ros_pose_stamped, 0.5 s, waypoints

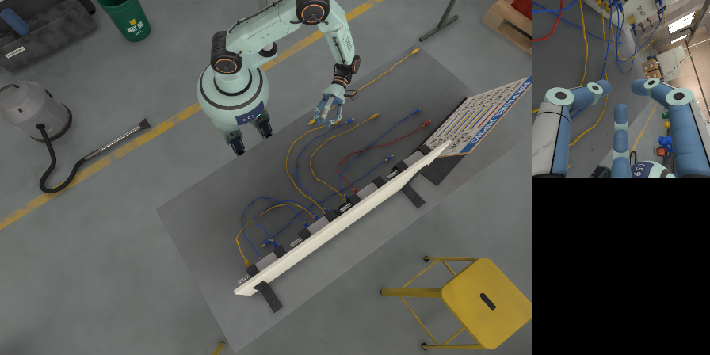R 371 184 1002, 50 -83 -25, -67 -56 49, 29, tips 0 -22 147, 20 11 147, -20 11 147. Base. Camera 844 -285 2083, -35 13 -93, 54 84 -8
pose: {position: {x: 0.3705, y: 0.1838, z: 1.0024}, orientation: {x: 0.766, y: -0.196, z: 0.437, w: 0.429}}
gripper: {position: 0.0291}
thumb: {thumb_x: 0.0000, thumb_y: -0.0225, thumb_z: 0.1466}
index: {index_x: 0.0196, index_y: 0.0110, index_z: 0.1467}
middle: {middle_x: -0.0197, middle_y: 0.0111, middle_z: 0.1466}
base: {forward: 0.0000, left: 0.0000, turn_left: 0.000}

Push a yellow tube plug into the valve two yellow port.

pose: {position: {x: 0.2947, y: 0.2528, z: 0.9554}, orientation: {x: 0.785, y: -0.361, z: 0.291, w: 0.410}}
gripper: {position: 0.0287}
thumb: {thumb_x: 0.0000, thumb_y: -0.0223, thumb_z: 0.1468}
index: {index_x: 0.0197, index_y: 0.0111, index_z: 0.1467}
middle: {middle_x: -0.0189, middle_y: 0.0103, middle_z: 0.1468}
base: {forward: 0.0001, left: 0.0000, turn_left: 0.000}
